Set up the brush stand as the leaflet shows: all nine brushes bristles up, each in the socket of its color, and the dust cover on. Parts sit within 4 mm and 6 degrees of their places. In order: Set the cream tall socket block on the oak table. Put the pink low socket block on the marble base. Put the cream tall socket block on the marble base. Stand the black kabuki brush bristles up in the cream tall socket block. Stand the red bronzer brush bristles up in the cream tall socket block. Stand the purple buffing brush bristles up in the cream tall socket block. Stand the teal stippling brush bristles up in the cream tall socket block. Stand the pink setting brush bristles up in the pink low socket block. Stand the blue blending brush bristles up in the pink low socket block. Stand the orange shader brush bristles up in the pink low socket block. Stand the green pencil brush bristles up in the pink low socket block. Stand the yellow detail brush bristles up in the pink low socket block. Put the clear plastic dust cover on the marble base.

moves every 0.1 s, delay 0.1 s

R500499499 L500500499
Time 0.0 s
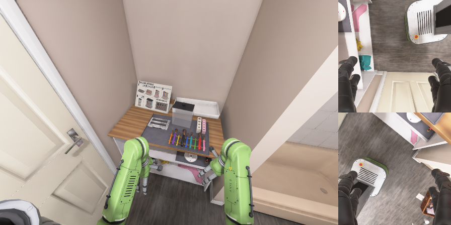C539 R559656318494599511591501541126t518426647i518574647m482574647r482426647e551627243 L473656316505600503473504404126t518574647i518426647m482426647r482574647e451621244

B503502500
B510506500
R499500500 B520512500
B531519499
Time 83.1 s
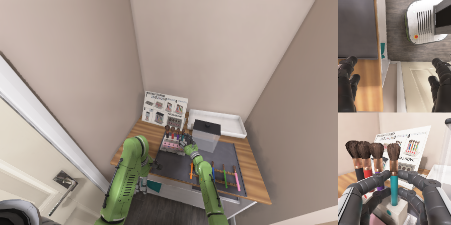C539 R527665386464500593593500536009t519487646i518512646m482511646r482487646e550651252 L473653316505600503473504404126t518574647i518426647m482426647r482574647e451618244

hold
Rt500506497i500490496m500491496r500510496
Rt500501500i500499500m500499500r500501500
Rt500499500i500501500m500501500r500499500
Rt500498500i500502500m500501500r500498500
Rt500498500i500502500m500502500r500498500
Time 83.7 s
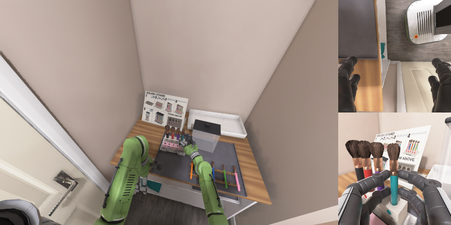C539 R527665386464500593593500536013t519485646i518514646m482514646r482485646e550651252 L473653316505600503473504404126t518574647i518426647m482426647r482574647e451618244

hold
Rt500499500i500501500
Ri500502500m500502500
R501500495t500499500i500502500m500503500r500499500
R504500489t500499500i500502500
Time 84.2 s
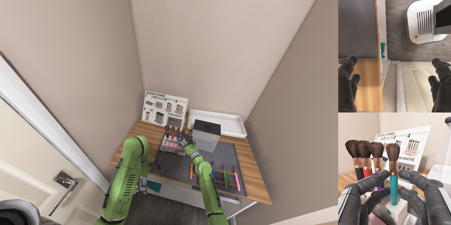C539 R527665386464500593593500536016t519484646i518516646m482515646r482484646e550651251 L473653316505600503473504404126t518574647i518426647m482426647r482574647e451618244

R508499482498501499500r500499500
R513498478494503498500t500499500i500501500r500499500
R516499479489505497500
R517499484485507496500
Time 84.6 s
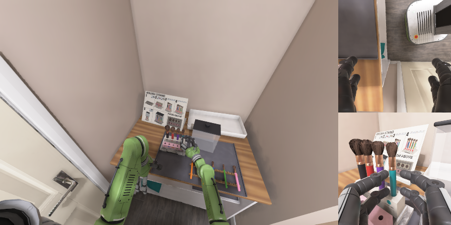C539 R532666378467509594594500533019t519482646i518517646m482517646r482483646e550650242 L473653316505600503473504404126t518574647i518426647m482426647r482574647e451618244

R517498489483508495500
R517499491482508494500
R517500493482508494500
R517500493482509495500
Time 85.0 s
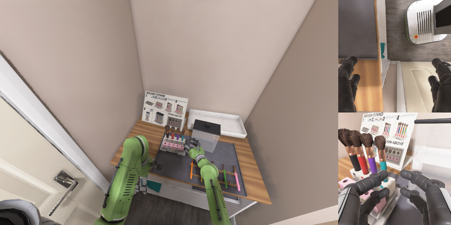C539 R538666374477531592597500524019t519482646i518517646m482518646r482482646e550642240 L473653316505600503473504404126t518574647i518426647m482426647r482574647e451618244

R518500493482509495500
R519500492482509494500
R519501491482509494500
R519501490482509495500
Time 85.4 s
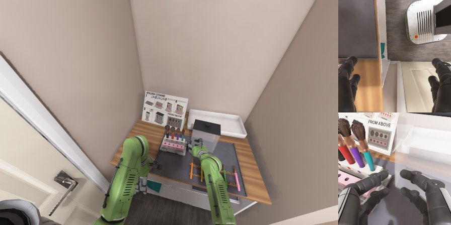C539 R547667371493557582599496511019t519482646i518517646m482518646r482482646e550636243 L473653316505600503473504404126t518574647i518426647m482426647r482574647e451618244

R520501489482508495500
R522501489482508495500
R523502487481508495500
R524502486481509495500
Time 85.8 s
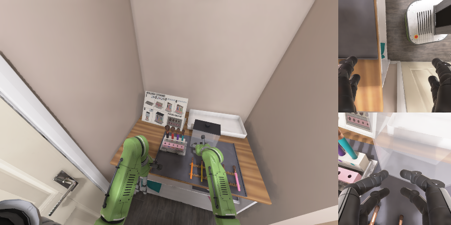C539 R555668366505574567600492502019t519482646i518517646m482518646r482482646e550632249 L473653316505600503473504404126t518574647i518426647m482426647r482574647e451618244

R526503484482509495500
R528503482482508495500
R531505479481508495500
R534505477482509496500
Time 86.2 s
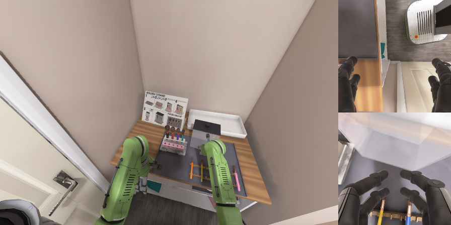C539 R567670359517588545598484493019t519482646i518517646m482518646r482482646e551627255 L473653316505600503473504404126t518574647i518426647m482426647r482574647e451618244

R536506474482509496500
R540507471482509496500
R543508469483509497500
R544509469484509498500
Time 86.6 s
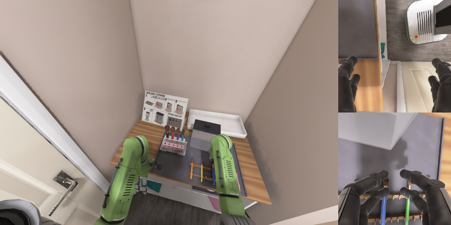C539 R583673347527594519596476485019t519482646i518517646m482518646r482482646e554624260 L473653316505600503473504404126t518574647i518426647m482426647r482574647e451618244

R544510468486508498500
R543512469488508498500
R536513474490506499500
R525512482493504500500
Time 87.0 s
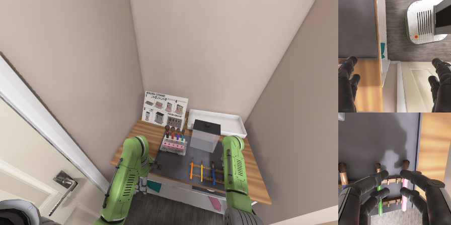C539 R601678334530595498593470478019t519482646i518517646m482518646r482482646e558623262 L473653316505600503473504404126t518574647i518426647m482426647r482574647e451618244

R513510490
R505505496499501499500
hold
hold
